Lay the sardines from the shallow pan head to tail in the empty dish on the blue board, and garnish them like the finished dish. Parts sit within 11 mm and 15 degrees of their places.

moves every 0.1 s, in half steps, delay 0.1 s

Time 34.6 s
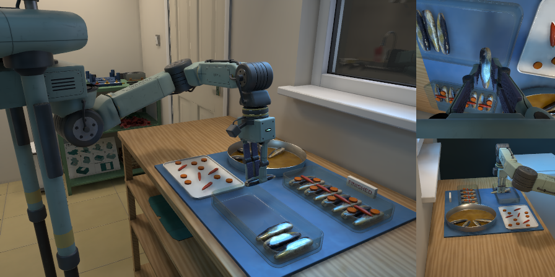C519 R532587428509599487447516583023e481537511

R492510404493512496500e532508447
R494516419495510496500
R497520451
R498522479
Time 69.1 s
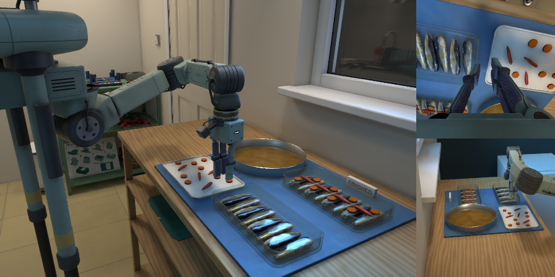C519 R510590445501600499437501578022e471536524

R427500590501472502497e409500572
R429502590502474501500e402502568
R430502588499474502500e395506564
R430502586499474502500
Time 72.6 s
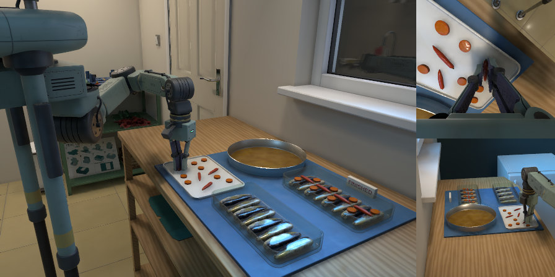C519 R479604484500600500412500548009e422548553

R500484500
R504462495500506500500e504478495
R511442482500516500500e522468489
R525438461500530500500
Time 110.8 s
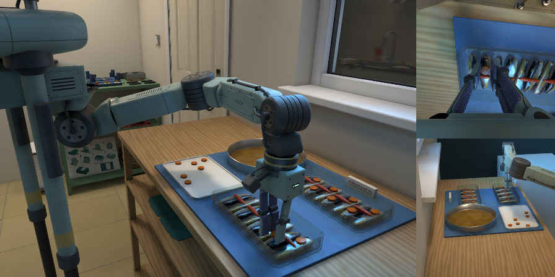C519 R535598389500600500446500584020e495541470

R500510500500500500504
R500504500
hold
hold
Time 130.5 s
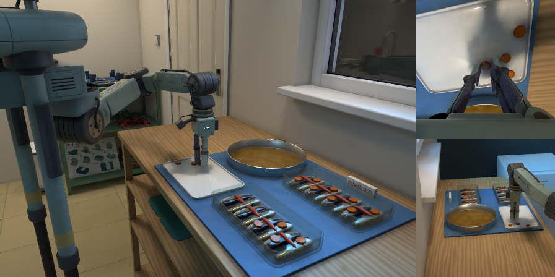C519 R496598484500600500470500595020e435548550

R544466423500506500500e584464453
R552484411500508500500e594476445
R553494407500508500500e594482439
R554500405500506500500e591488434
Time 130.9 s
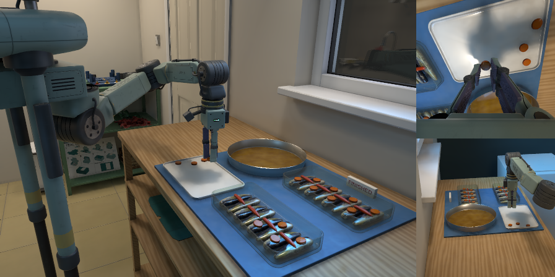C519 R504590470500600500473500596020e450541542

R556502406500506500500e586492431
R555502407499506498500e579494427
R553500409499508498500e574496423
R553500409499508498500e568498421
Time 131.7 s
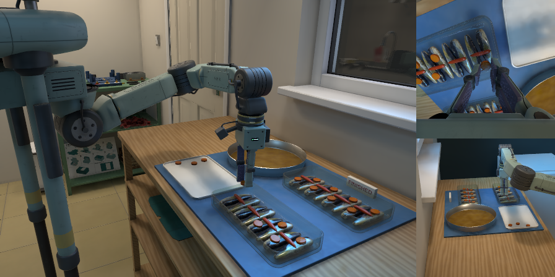C519 R527590432499600501483499598020e482538509

R539502434499504498500
R528502454
R518504474
R510504488
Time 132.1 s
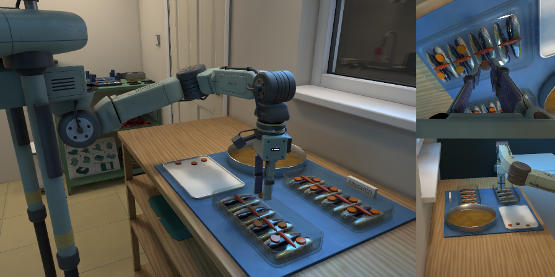C519 R535590417499600500486500599020e490539494

hold
hold
hold
R500506500
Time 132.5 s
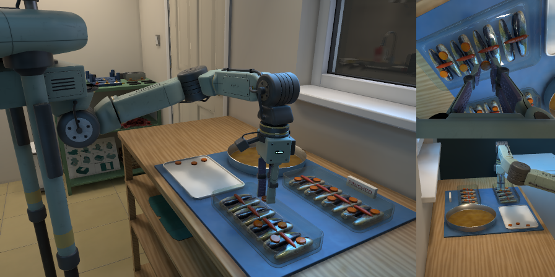C519 R536591415500600500486500599020e490540493

R500514500
R499526502
R499532502e501506502
R500532500e501508502
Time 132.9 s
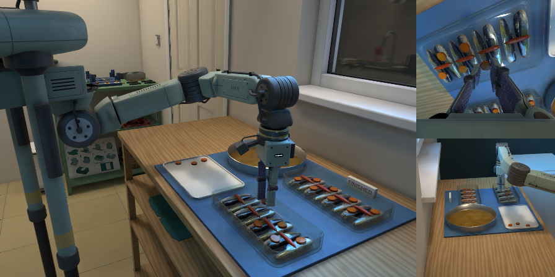C519 R536594416500600500486500599020e490542493

R500528500
R500520500
R502512501500500500504
hold
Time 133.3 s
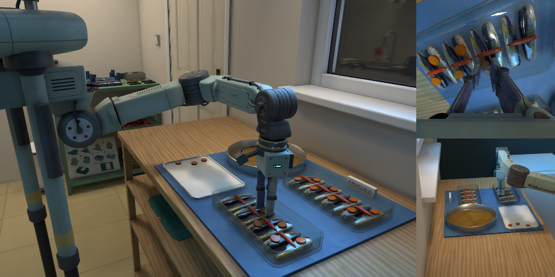C519 R536599416500600500486500599020e491543494

R500498500
R498488499
R497476503
R489460518
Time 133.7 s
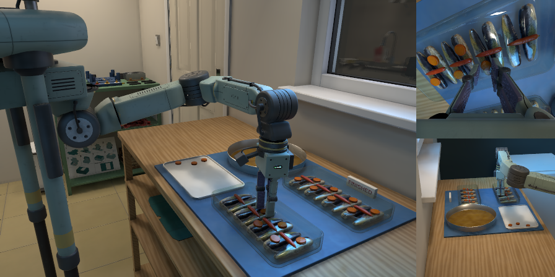C519 R536599416500600500486500599024e491543494

R477452537
R462464562e466472561
R450480582
R443494592
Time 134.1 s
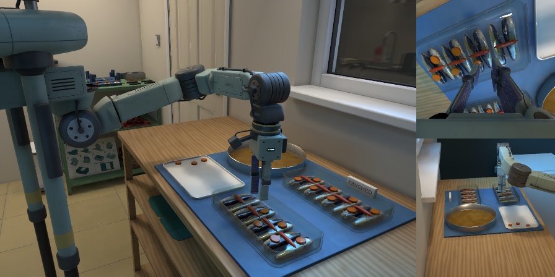C519 R532591423500600500486500599024e487539501

R441500593500500500503
R441500593e438502588
R442500594e431500584
R443500592e429502576
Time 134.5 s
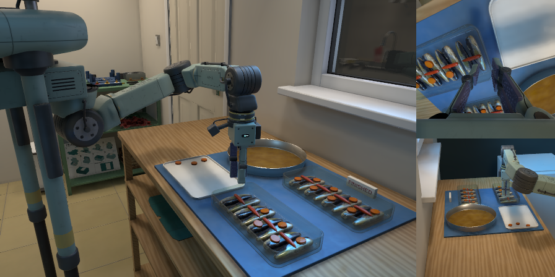C519 R520590442501600500486500599027e475539520

R441502593e423508574
R442502590e420512569
R444500590e416514564
R443500592e411516558
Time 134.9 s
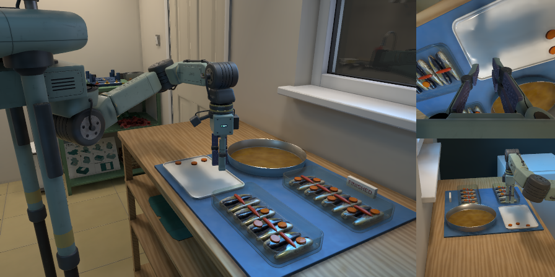C519 R508590460501600500486500599027e459540536

R442500596501500502500e403518556
R442502594e400522551
R444504588e403526541
R451510578e406514532
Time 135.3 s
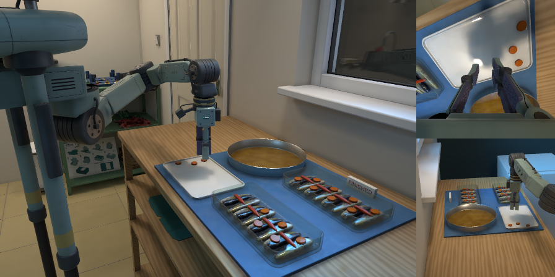C519 R496590480501600500486500599027e439544548

R459516565e412492519
R474518542e440484508
R486518519
R496512507
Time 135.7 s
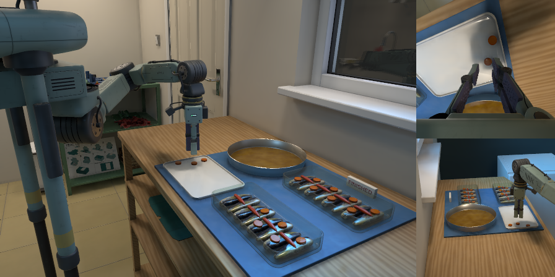C519 R487593493500600500486500599027e421545553

hold
hold
hold
R502506501
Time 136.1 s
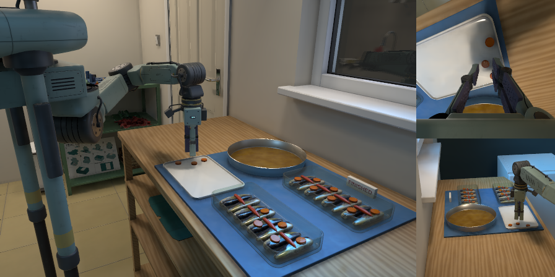C519 R487594494500600500486500599027e420545553

R502514501
R500526500500502500500
R500534500
R500534500
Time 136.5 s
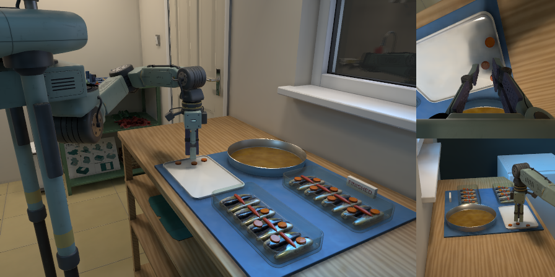C519 R487598494500600500487500599027e420547553

R499528502
R500518500
R500512500
hold
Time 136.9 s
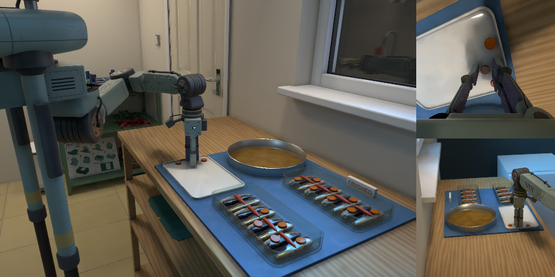C519 R487603494500600500487500599027e420550554

hold
R500500500500500500490
R500500500500500500491
hold
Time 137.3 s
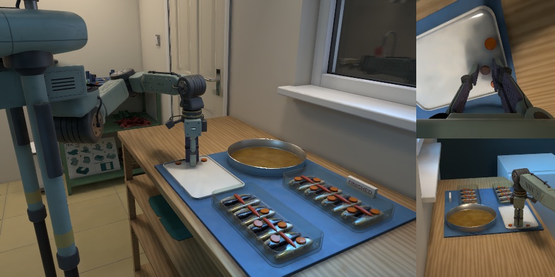C519 R487604494500600500487500599026e420550554

hold
R500498500
R500486500
R501472498
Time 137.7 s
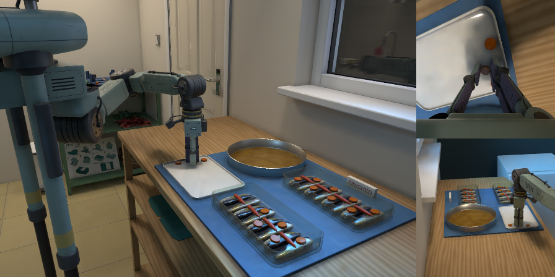C519 R487603494500600500487500599020e420550554

R506450485500496500500e513464491
R514436466500492500500
R526446439500488500500
R536470415500484500500
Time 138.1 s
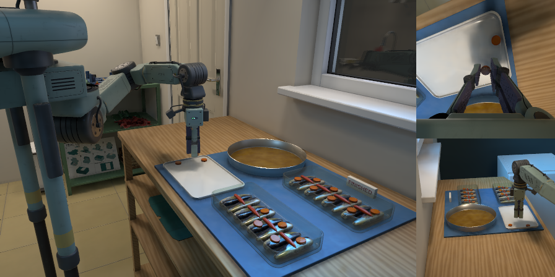C519 R489592489500600500483500599020e423544552

R545488400500482500500e600456455
R545496392500482500500e604458446
R544500394500484500500e600466441
R544500394498484499500e605492438
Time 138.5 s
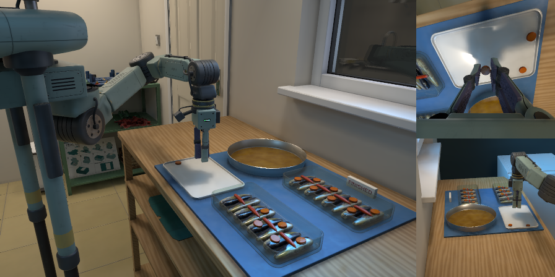C519 R498590469500600501471499596020e443535543

R544502396498484499500e603512436
R544502396498482499500
R544502396501482498500
R544500394499482498500
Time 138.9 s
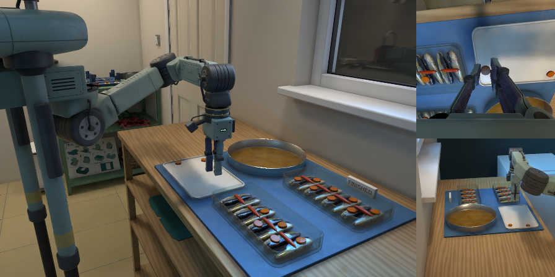C519 R507590447499600501460499592020e464534529

R544500396499484498500e578518416
R543502400498484499500e572526414
R540502409498486499500
R534502424501490498500
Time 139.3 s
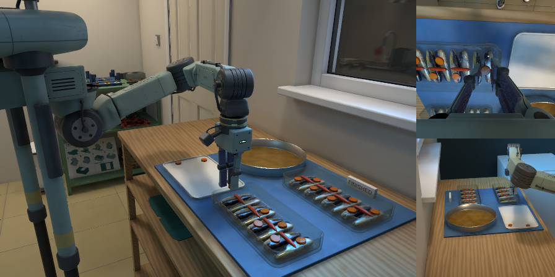C519 R516590426499600500449499586020e480536511

R523502446501494498500
R516502465
R508502488
hold
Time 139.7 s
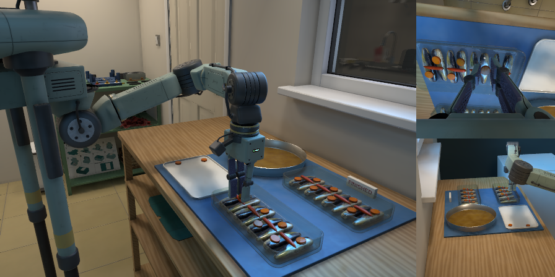C519 R520590416500600501446499584020e486536499

R500502500498500499500
hold
hold
R499506502
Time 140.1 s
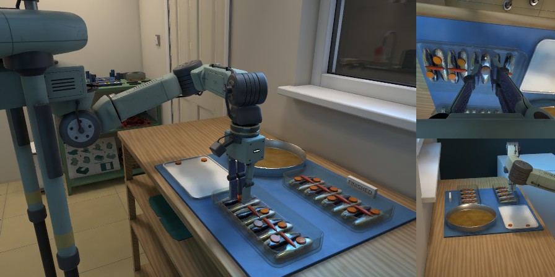C519 R520591415500600500446500584020e487536499

R500514500
R500526500
R500532500e501506502
R500532500e501506502
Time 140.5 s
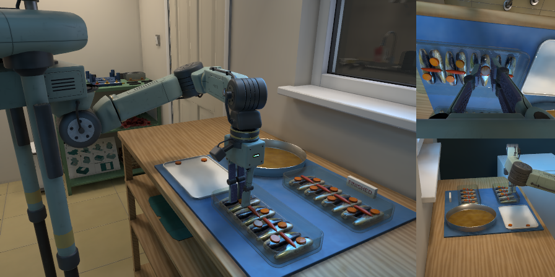C519 R520595415500600500446500584020e487538499

R500526500
R500520500
R500512500500500500504
hold
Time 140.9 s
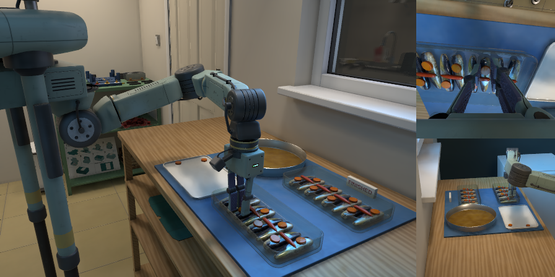C519 R520600416500600500446500584021e488540500

R500502500
hold
R500498500
R500486500
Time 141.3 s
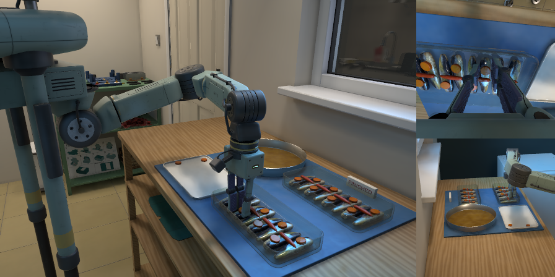C519 R520600415500600500446500584024e488540500

R499472504
R493458525
R485452552
R477464583500502500500e457484573
